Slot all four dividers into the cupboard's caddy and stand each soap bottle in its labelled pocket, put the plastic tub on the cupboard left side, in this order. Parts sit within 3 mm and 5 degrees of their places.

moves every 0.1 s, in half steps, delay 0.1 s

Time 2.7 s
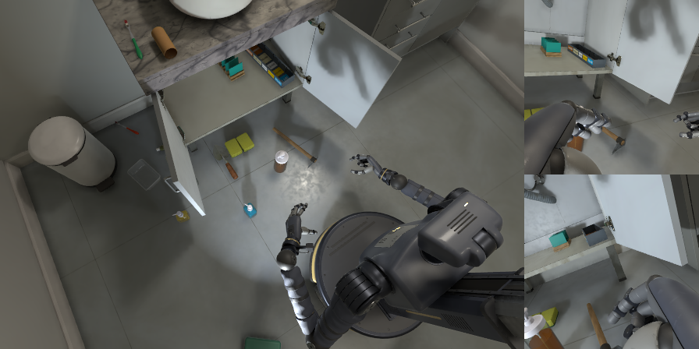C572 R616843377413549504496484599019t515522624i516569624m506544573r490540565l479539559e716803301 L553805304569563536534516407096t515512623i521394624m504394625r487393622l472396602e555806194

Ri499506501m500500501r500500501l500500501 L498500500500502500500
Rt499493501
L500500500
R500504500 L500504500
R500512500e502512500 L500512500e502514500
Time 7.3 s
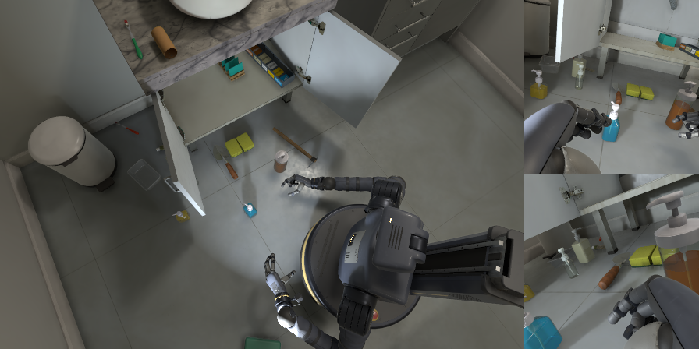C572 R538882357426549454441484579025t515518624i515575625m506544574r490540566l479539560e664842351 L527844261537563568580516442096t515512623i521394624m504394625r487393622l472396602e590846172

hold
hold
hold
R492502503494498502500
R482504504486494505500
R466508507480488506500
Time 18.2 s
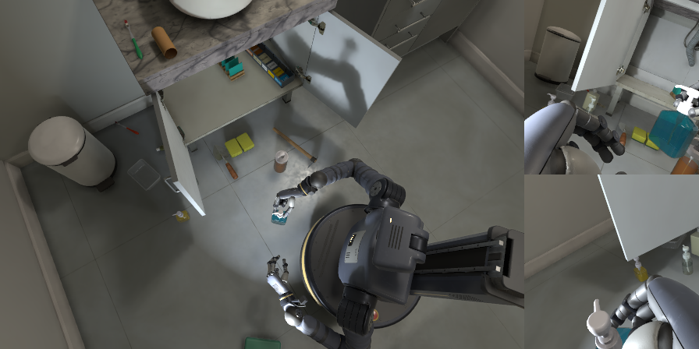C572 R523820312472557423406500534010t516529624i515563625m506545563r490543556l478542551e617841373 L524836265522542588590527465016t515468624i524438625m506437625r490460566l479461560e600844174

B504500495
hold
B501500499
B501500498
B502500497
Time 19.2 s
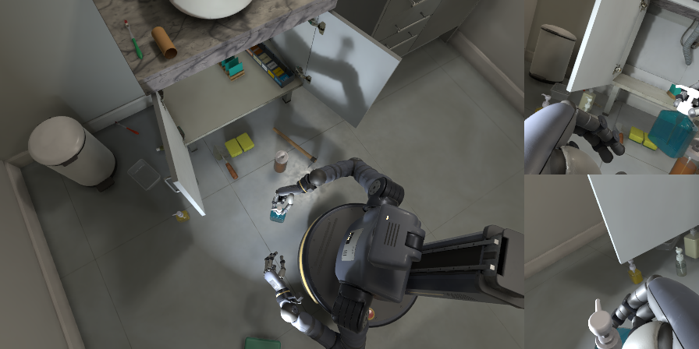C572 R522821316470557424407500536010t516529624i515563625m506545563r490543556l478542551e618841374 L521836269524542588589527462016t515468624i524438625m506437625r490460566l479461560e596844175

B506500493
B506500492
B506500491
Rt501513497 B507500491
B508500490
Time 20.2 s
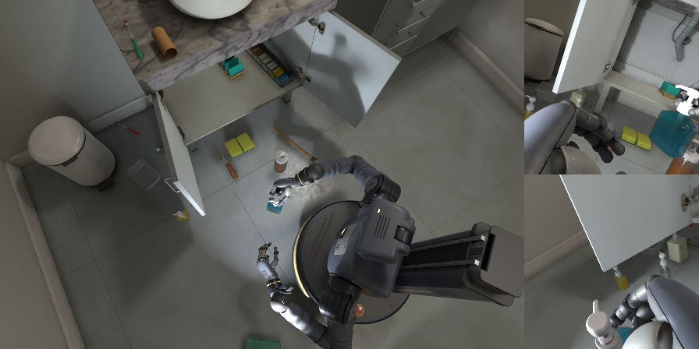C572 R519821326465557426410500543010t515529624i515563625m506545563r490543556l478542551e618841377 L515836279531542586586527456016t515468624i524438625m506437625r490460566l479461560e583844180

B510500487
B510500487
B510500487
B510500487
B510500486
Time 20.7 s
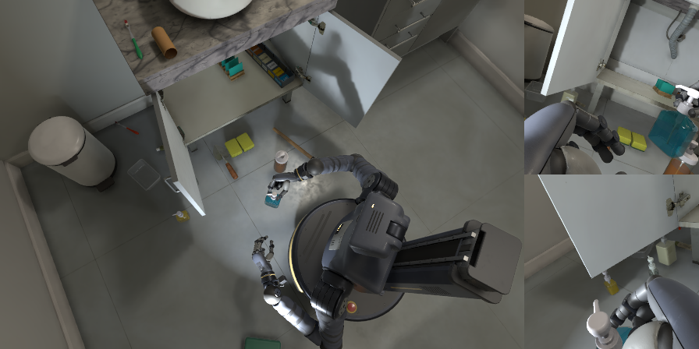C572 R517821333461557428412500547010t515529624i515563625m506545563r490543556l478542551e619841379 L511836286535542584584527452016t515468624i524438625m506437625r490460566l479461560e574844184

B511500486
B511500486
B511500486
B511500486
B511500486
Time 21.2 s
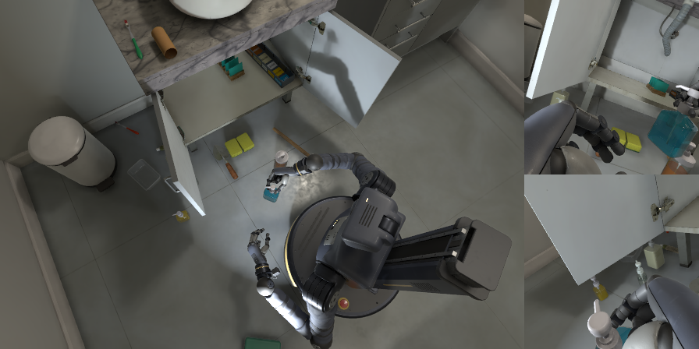C572 R515821341457557430415500552010t515529624i515563625m506545563r490543556l478542551e619841382 L506836295540542582581527447016t515468624i524438625m506437625r490460566l479461560e562844190

B511500486
B511500486
B511500486
B510500486
B510500487
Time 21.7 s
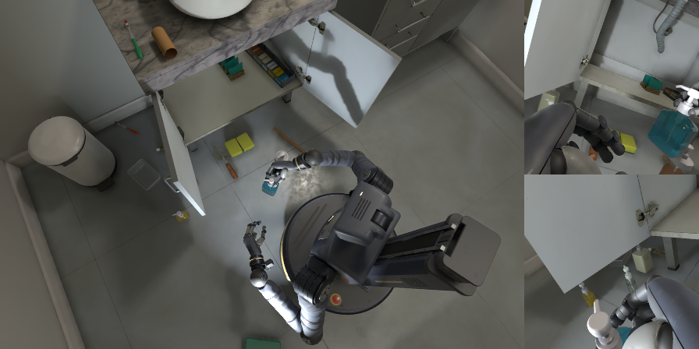C572 R514821349454557433418500557010t515529624i515563625m506545563r490543556l478542551e620841384 L502836303544542580578527443016t515468624i524438625m506437625r490460566l479461560e553844195

B510500487
B510500487
B509500488
B509500489
B509500489
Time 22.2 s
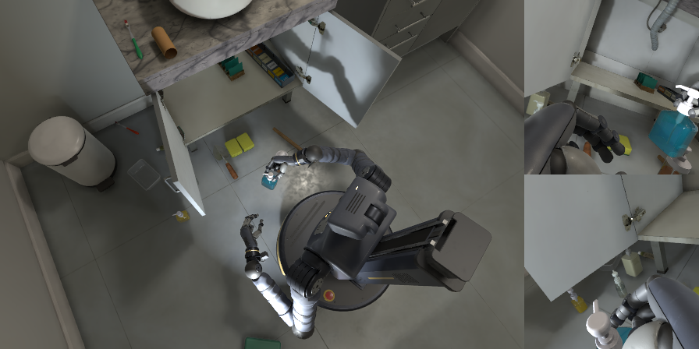C572 R513820356450557435420500560010t515529624i515563625m506545563r490543556l478542551e621841386 L500836310548542577575527440016t515468624i524438625m506437625r490460566l479461560e545844200

B508500489
B507500490
B507500490
B507500491
B507500492
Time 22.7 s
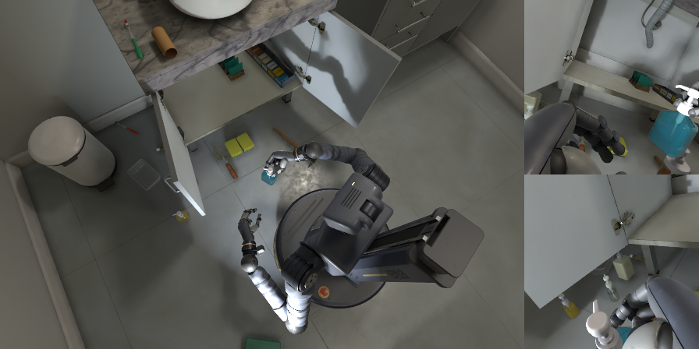C572 R513821361448557437423500563010t515529624i515563625m506545563r490543556l478542551e622841387 L498836316550542576573527437016t515468624i524438625m506437625r490460566l479461560e540844204

B506500493
B505500493
B505500494
B504500495
B504500495
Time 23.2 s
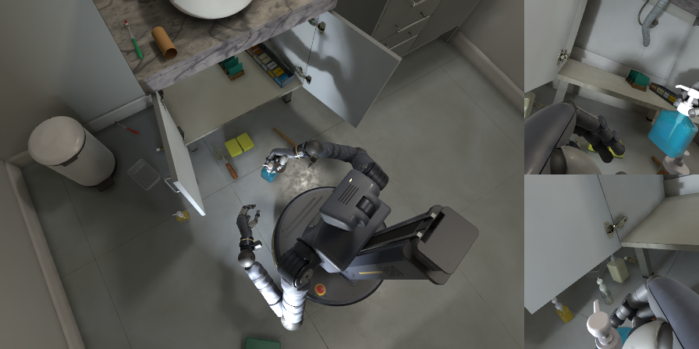C572 R513821365447557438424500565010t515529624i515563625m506545563r490543556l478542551e622841388 L496836320552542574571527435016t515468624i524438625m506437625r490460566l479461560e535844207

B503500496
B502500497
B501500498
B501500499
hold
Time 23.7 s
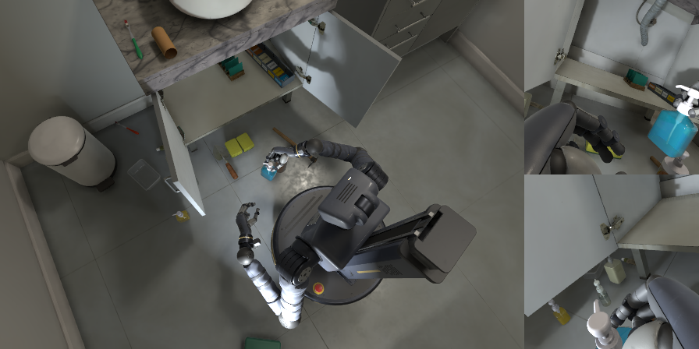C572 R513821366446557439425500566010t515529624i515563625m506545563r490543556l478542551e623841388 L496836322553542574570527434016t515468624i524438625m506437625r490460566l479461560e533844209

B503500497
B506500493
B505500493
hold
B500500499
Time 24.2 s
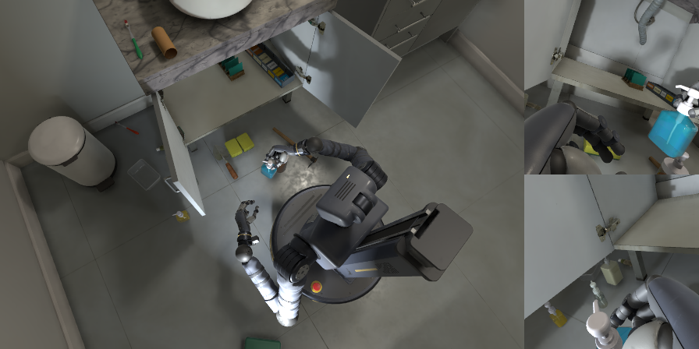C572 R513821369445557439426500567010t515529624i515563625m506545563r490543556l478542551e623841389 L495836325554542573569527433016t515468624i524438625m506437625r490460566l479461560e531844211

B501500499
B502500498
B503500497
B504500495
B504500494
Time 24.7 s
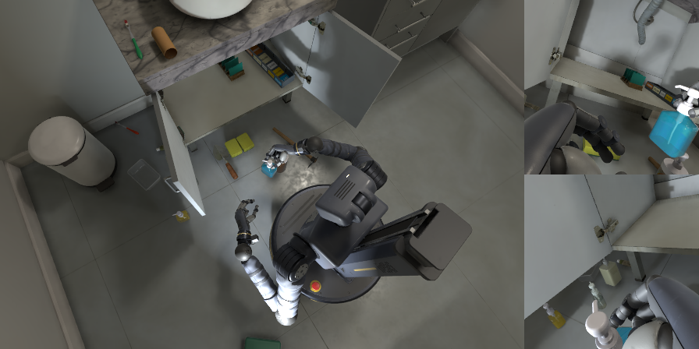C572 R513821370444557440427500568010t515529624i515563625m506545563r490543556l478542551e623841389 L495836326555542572569527433016t515468624i524438625m506437625r490460566l479461560e530844212

B505500494
B505500494
B506500492
B506500491
B507500491
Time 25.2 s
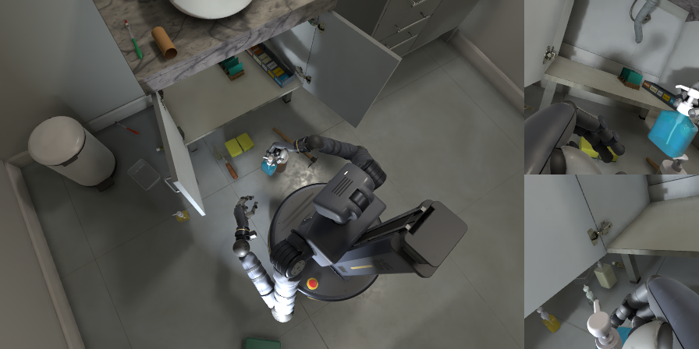C572 R513820374443557441428500570010t514529624i515563625m506545563r490543556l478542551e624841390 L494836330557542571567527431016t515468624i524438625m506437625r490460566l479461560e526844215

Rt503513497 B508500491
B508500490
B508500489
B509500488
B509500488
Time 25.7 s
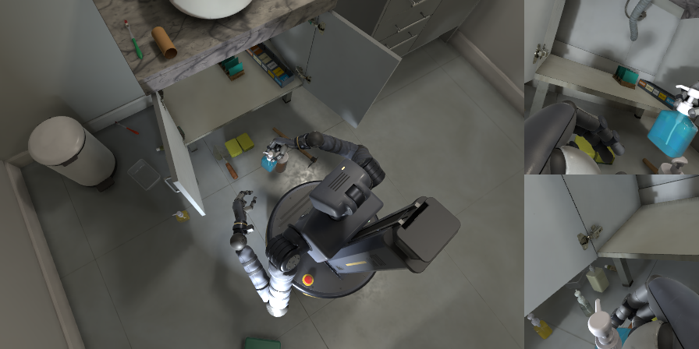C572 R513820379441557444431500573010t515528624i515563625m506545563r490543556l478542551e625841391 L493836337559542569564527428016t515468624i524438625m506437625r490460566l479461560e521844220

B509500488
B510500487
B511500487
B510500487
B510500486
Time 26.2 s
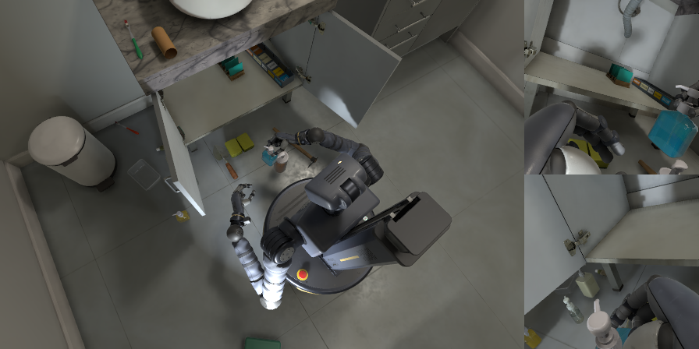C572 R514821386438557447435500576010t515528624i515563625m506545563r490543556l478542551e626841393 L491836345563542566561527425016t515468624i524438625m506437625r490460566l479461560e514844227

B511500486
B511500486
B511500486
B511500486
B511500486
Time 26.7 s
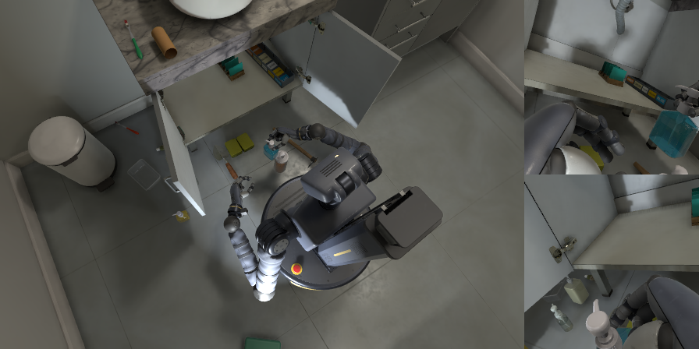C572 R515821394435557450439500579010t515528624i515563625m506545563r490543556l478542551e627841395 L490836354566542562557527422016t515468624i524438625m506437625r490460566l479461560e507844235

B511500486
B511500486
B510500486
B510500486
B510500487
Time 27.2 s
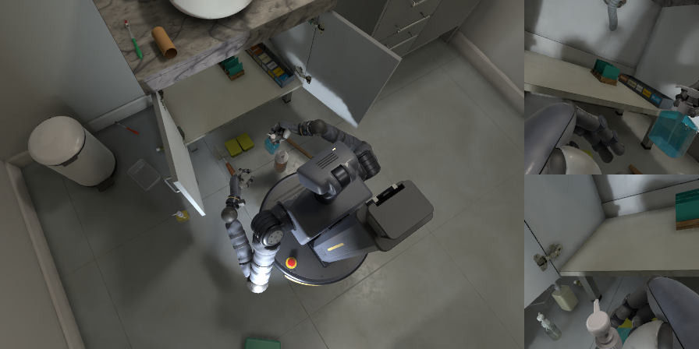C572 R517820402432557454444500583010t516528624i515563625m506545563r490543556l478542551e629841397 L490836364570542558552527419016t515468624i524438625m506437625r490460566l479461560e499844245

B510500488
B510500488
B509500488
B509500488
Rt501514496i502489497 B508500489
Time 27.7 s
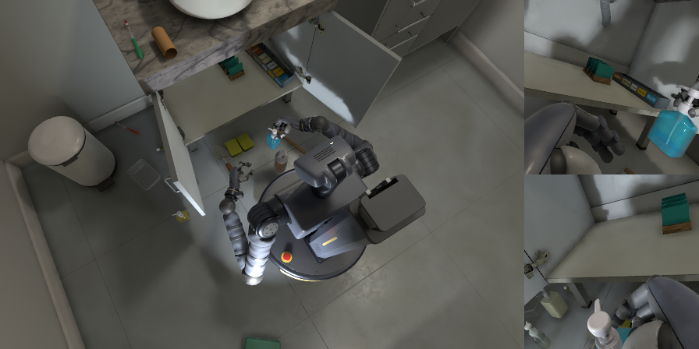C572 R519821408431557457447500585010t515528624i515563625m506545563r490543556l478542551e630841398 L490836371572542555549527417016t515468624i524438625m506437625r490460566l479461560e494844251

B508500490
B508500491
B507500491
B506500491
B506500492
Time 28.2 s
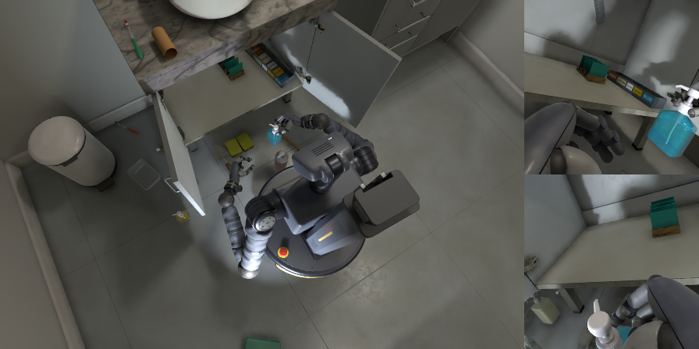C572 R521821413429557459450500587010t514529624i515564625m506545563r490543556l478542551e631841399 L490836377574542553545527415016t515468624i524438625m506437625r490460566l479461560e490844258

B506500494
B505500495
B504500495
B503500495
B502500496
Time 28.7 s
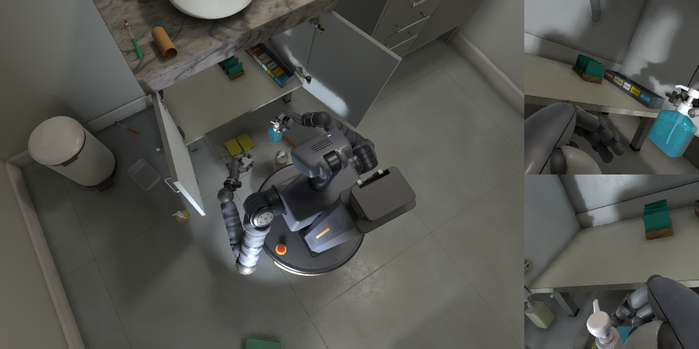C572 R522821417428557461452500588010t514529624i515564625m506545563r490543556l478542551e632841400 L491836381575542551543527414016t515468624i524438625m506437625r490460566l479461560e487844262

B502500498
B502500499
hold
B500500496
B500500487
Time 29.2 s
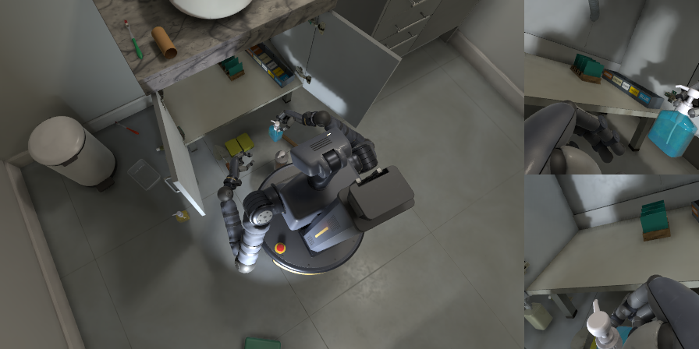C572 R522821418428557462453500588010t514529624i515564625m506545563r490543556l478542551e633841400 L491836382576542550543527414016t515468624i524438625m506437625r490460566l479461560e486844263

B500500479
B500500482
hold
Rt503513496i501488496 B500500499
B500500499
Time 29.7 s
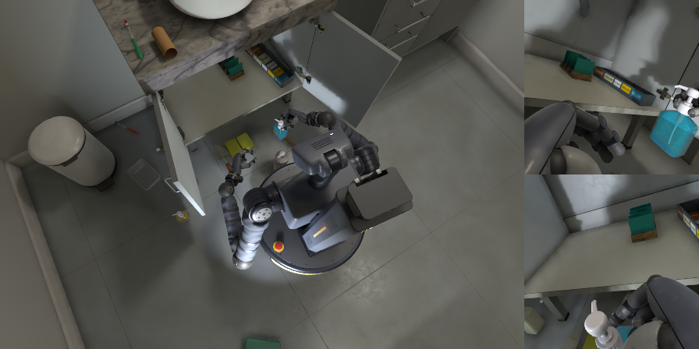C572 R527820420426557465457500590010t514529624i515564625m506545563r490543556l478542551e637841396 L494836386578542547538527412016t515468624i524438625m506437625r490460566l479461560e483844267

B500500498
B500500496
B500500495
B500500494
B500500493
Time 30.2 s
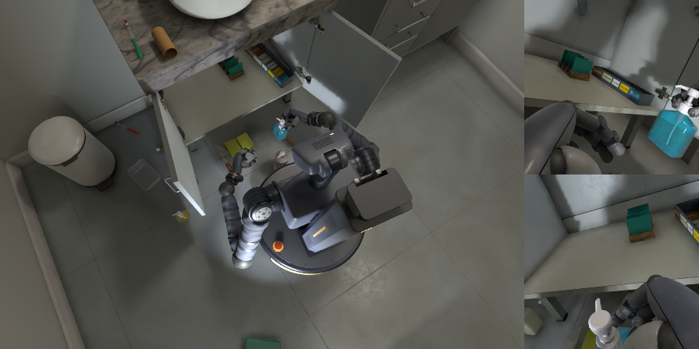C572 R528821420426557466458500591010t515529624i515564625m506545563r490543556l478542551e637841395 L495836386579542546537527411016t515468624i524438625m506437625r490460566l479461560e483844268

B500500492
B500500491
B500500490
B500500489
B500500488
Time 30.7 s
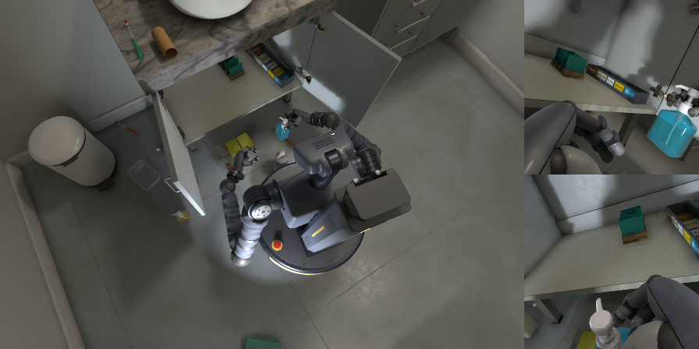C572 R532821421424557469462500592010t515529624i515564625m506545563r490543556l478542551e640841392 L497836389580542543534527410016t515468624i524438625m506437625r490460566l479461560e481844271

B500500488
B500500487
B500500487
B500500486
B500500485
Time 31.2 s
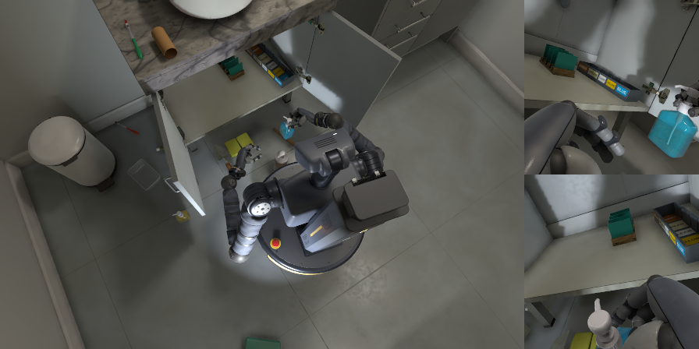C572 R537821422423557473467500594010t515529624i515564625m506545563r490543556l478542551e644841388 L501836392582542539529527408016t515468624i524438625m506437625r490460566l479461560e479844275

B500500484
B500500484
B500500484
Rt501512497 B500500483
B500500483
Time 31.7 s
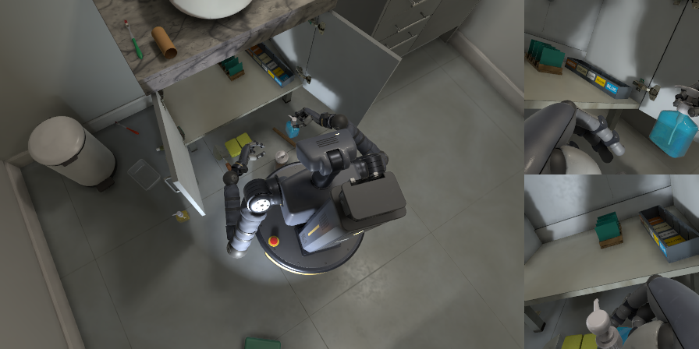C572 R544821423421557478473500596010t515529624i515564625m506545563r490543556l478542551e648841383 L506836395585542533524527407016t515468624i524438625m506437625r490460566l479461560e476844280

B500500483
B500500482
B500500482
B500500482
B500500482
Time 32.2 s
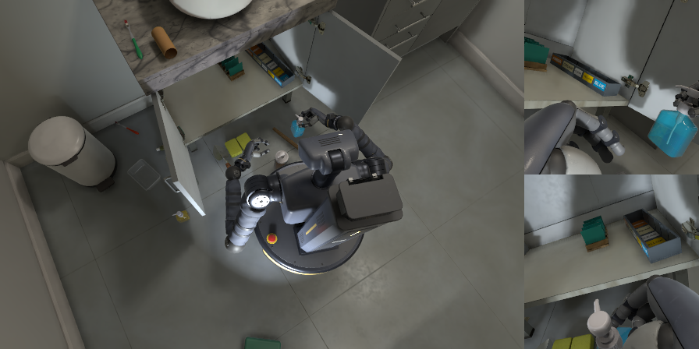C572 R551821424420557483479500598010t515529624i515564625m506545563r490543556l478542551e652841377 L511836399587542528517527405016t515468624i524438625m506437625r490460566l479461560e474844286

B500500482
B500500482
B500500483
B500500483
B500500483
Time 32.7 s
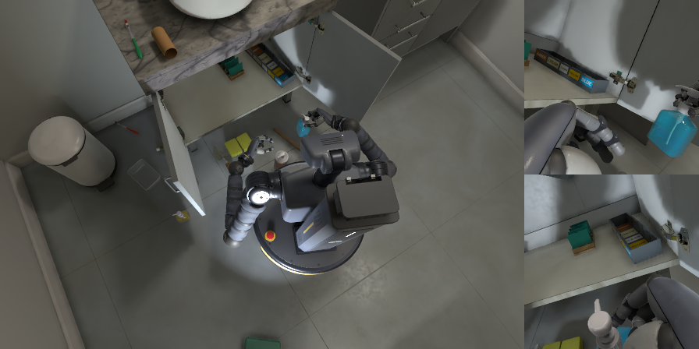C572 R558821424419557488486500599010t515529624i515564625m506545563r490543556l478542551e656841370 L517836402588542522511527404016t515468624i524438625m506437625r490460566l479461560e472844291

B500500483
B500500483
B500500484
B500500485
B500500485
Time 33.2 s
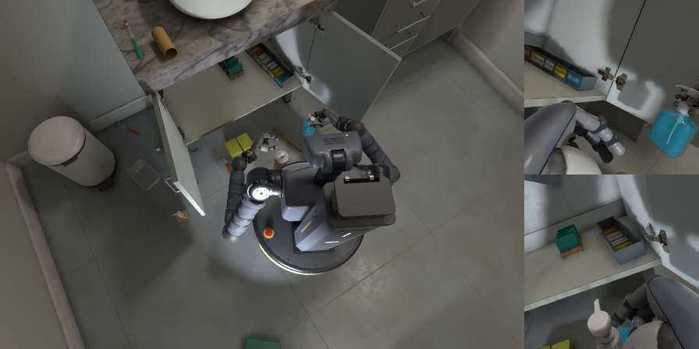C572 R564821424418557493491500600010t515529624i515564625m506545563r490543556l478542551e659841365 L522836404589542517505527404016t515468624i524438625m506437625r490460566l479461560e471844296

B500500485
B500500486
B500500487
B500500488
B500500489
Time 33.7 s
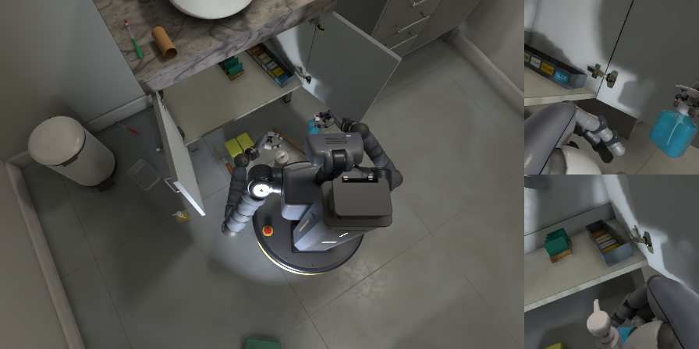C572 R571821424418557498497500600010t515529624i515564625m506545563r490543556l478542551e662841359 L527836406590542512500527404016t515468624i524438625m506437625r490460566l479461560e470844302

B500500489
B500500490
B500500491
B500500492
B500500493
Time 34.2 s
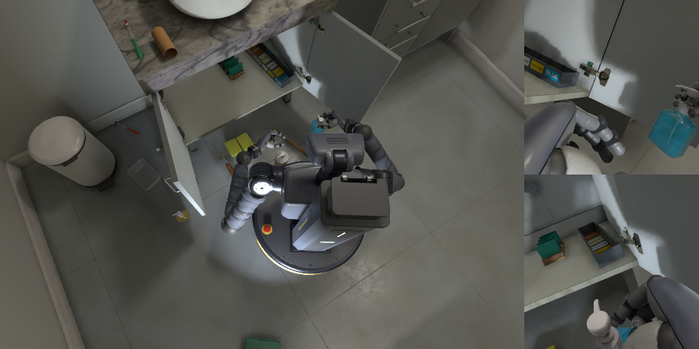C572 R574821423418557500501500600010t515529624i515564625m506545563r490543556l478542551e663841355 L530836407591542508497527404016t515468624i524438625m506437625r490460566l479461560e469844304

B500500494
B500500495
B500500496
B500500497
B500500498
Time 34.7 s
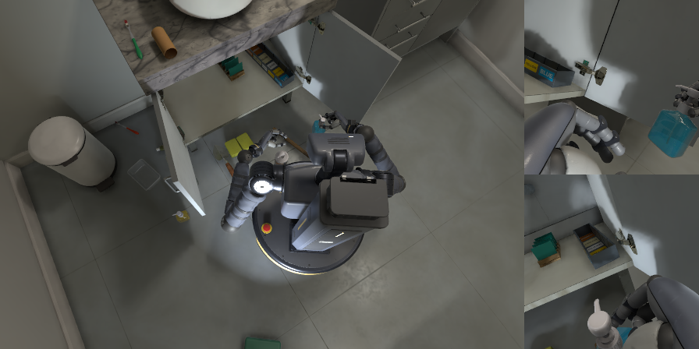C572 R576821423418557502503500600010t515529624i515564625m506545563r490543556l478542551e664841353 L532836408591542507495527404016t515468624i524438625m506437625r490460566l479461560e469844306

hold
B500500495
B500500487
B500500481
B500500485
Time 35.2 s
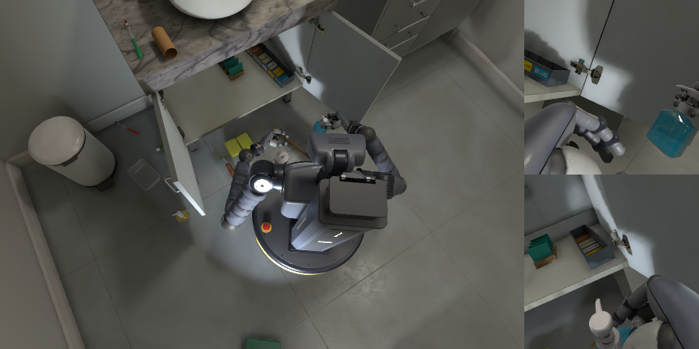C572 R579821423418557504505500600010t515529624i515564625m506545563r490543556l478542551e664841351 L534836408591542504492527404016t515468624i524438625m506437625r490460566l479461560e469844308

hold
B500500499
B500500499
B500500497
B500500496
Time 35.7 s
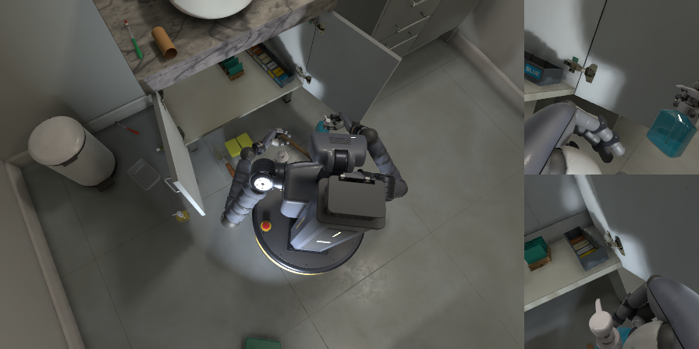C572 R582821422418557506508500600010t515529624i515564625m506545563r490543556l478542551e665841348 L536836409591542502490527404016t515468624i524438625m506437625r490460566l479461560e468844311

B500500495
B500500494
B500500492
B500500491
B500500491
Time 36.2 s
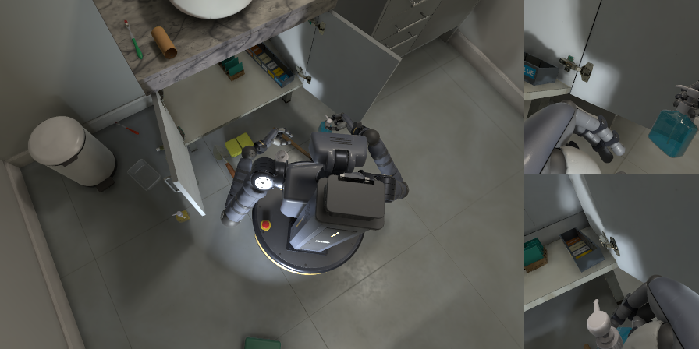C572 R584821422419557508510500600010t515529624i515564625m506545563r490543556l478542551e666841346 L538836409591542500488527404016t515468624i524438625m506437625r490460566l479461560e468844313

B500500491
B500500489
B500500488
B500500488
B500500487
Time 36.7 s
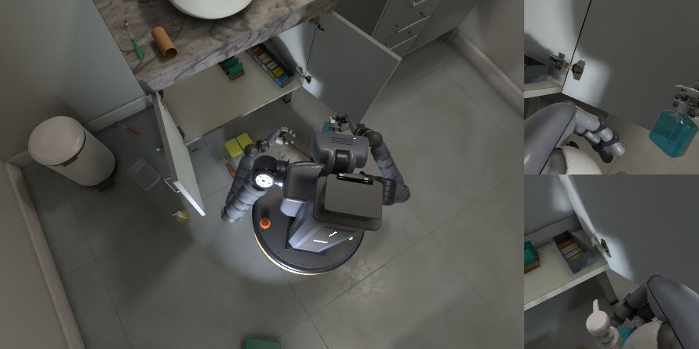C572 R589821420419557512514500599010t515529624i515564625m506545563r490543556l478542551e667841340 L542836410591542496483527405016t515468624i524438625m506437625r490460566l479461560e468844317

B500500486
B500500485
B500500485
B500500485
B500500484
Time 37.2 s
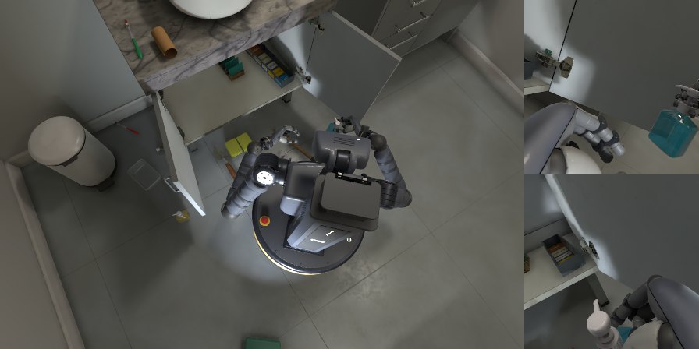C572 R594821419420557516519500598010t515529624i515564625m506545563r490543556l478542551e668841336 L547836411590542491479527406016t515468624i524438625m506437625r490460566l479461560e468844321

B500500483
B500500483
B500500483
B500500483
B500500482
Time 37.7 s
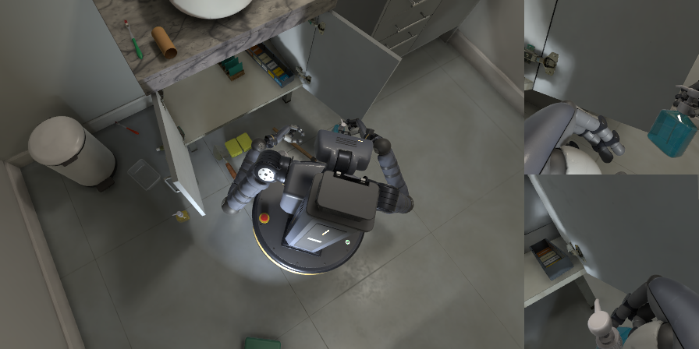C572 R601821416421557521526500597010t515529624i515564625m506545563r490543556l478542551e669841327 L554836412590542485472527408016t515468624i524438625m506437625r490460566l479461560e469844328

B500500482
B500500482
B500500483
B500500482
B500500482
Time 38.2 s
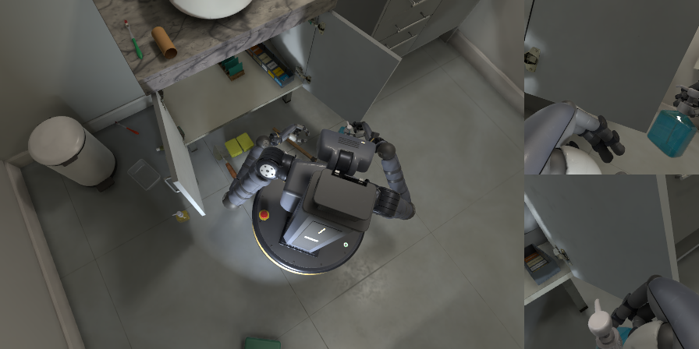C572 R607821413422557526532500595010t515529624i515564625m506545563r490543556l478542551e669841321 L559836412589542480466527410016t515468624i524438625m506437625r490460566l479461560e470844333

B500500482
B500500483
B500500483
B500500483
B500500484
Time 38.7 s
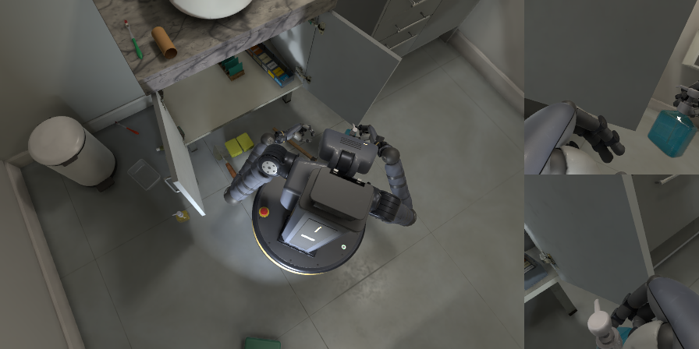C572 R614821409425557532539500592010t515529624i515564625m506545563r490543556l478542551e669841312 L566836412587542473460527412016t515468624i524438625m506437625r490460566l479461560e471844340

B500500484
B500500485
B500500485
B500500486
B500500486
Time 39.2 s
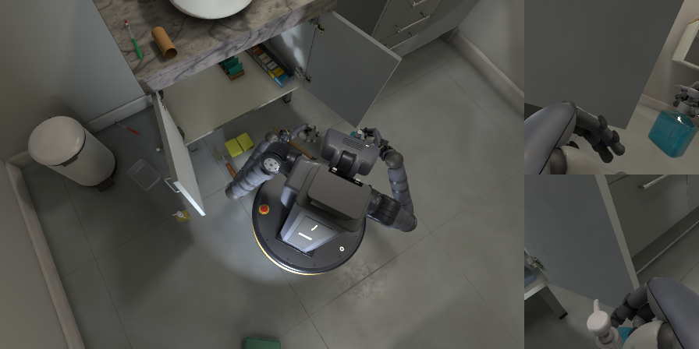C572 R619821407426557536544500590010t515529624i515564625m506545563r490543556l478542551e669841307 L571836411585542468455527415016t515468624i524438625m506437625r490460566l479461560e472844344

B501500487
B501500488
B500500489
B499500489
B500500490
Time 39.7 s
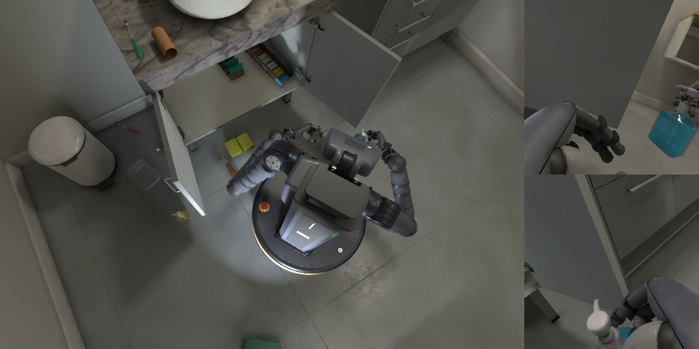C572 R623821403428557540548500588010t515529624i515564625m506545563r490543556l478542551e668841301 L576836410584542464451527417016t515468624i524438625m506437625r490460566l479461560e474844349

B500500491
B500500492
B500500493
B500500494
B500500495
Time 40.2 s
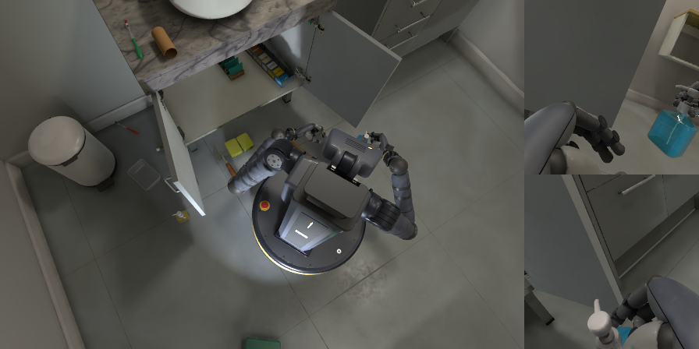C572 R625821402429557541551500586010t515529624i515564625m506545563r490543556l478542551e668841298 L579836410583542462449527418016t515468624i524438625m506437625r490460566l479461560e475844352

B500500496
Rt503513496i502488497
B500500498
hold
B500500491
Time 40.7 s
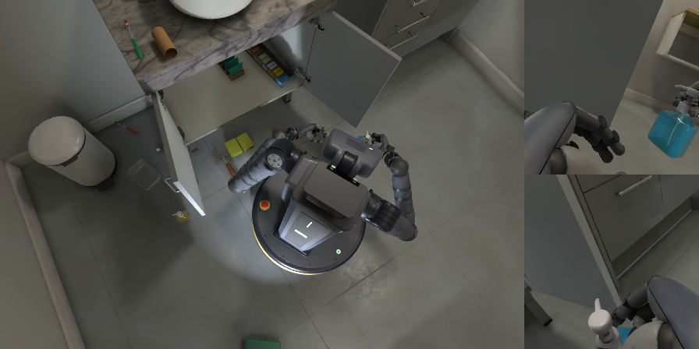C572 R626821401430557542552500586009t515530624i515564626m506545563r490543556l478542551e668841297 L580836410582542461448527419016t515468624i524438625m506437625r490460566l479461560e475844353

B500500476
R502500498 L502500500 B500500461
B500500457
B500500467
B500500485
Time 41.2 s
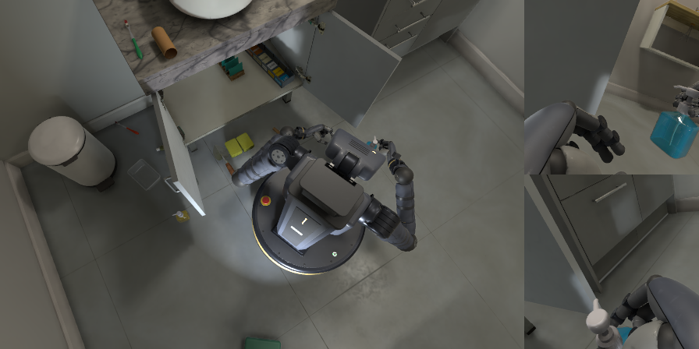C572 R636821393435557550561500579009t516530624i515565626m506545563r490543556l478542551e665841286 L590836407577542452439527425016t515468624i524438625m506437625r490460566l479461560e479845361

R498498500 L498500500
hold
Rt501511497i502486496
hold
hold
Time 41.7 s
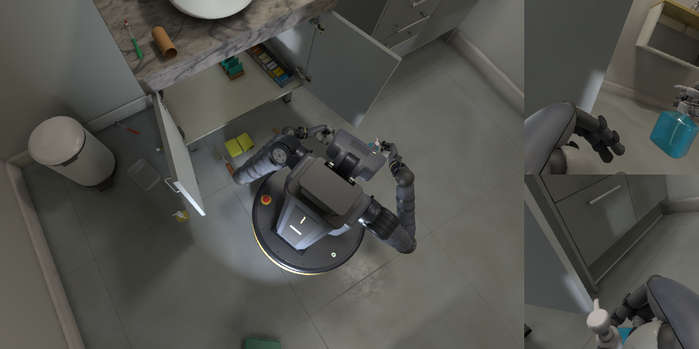C572 R636821392436557551562500578009t515530624i515564626m506545563r490543556l478542551e664841283 L591836406577542451438527426016t515468624i524438625m506437625r490460566l479461560e480844363

hold
hold
hold
hold
hold
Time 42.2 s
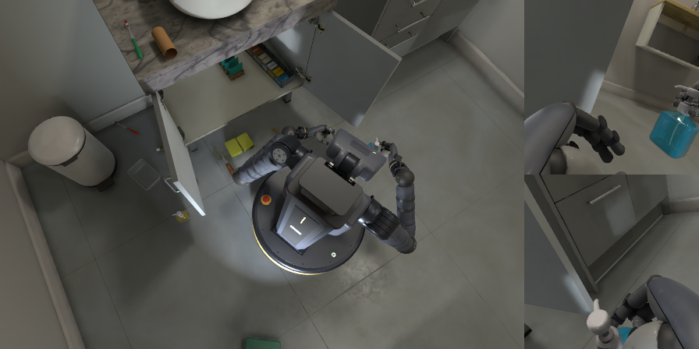C572 R636821392436557551562500579009t515530624i515564626m506545563r490543556l478542551e664841283 L591836406577542451438527426016t515468624i524438625m506437625r490460566l479461560e480844363

hold
hold
hold
hold
hold
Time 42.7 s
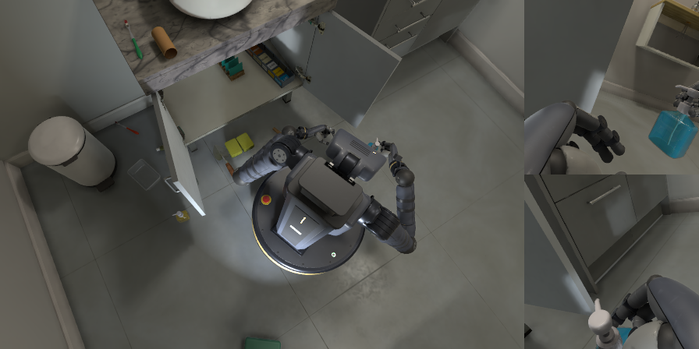C572 R636821392436557551562500579009t515530624i515564626m506545563r490543556l478542551e664841283 L591836406577542451438527426016t515468624i524438625m506437625r490460566l479461560e480844363

hold
hold
L481498514498494500500
L460494527498486500500
L439492543496478502500
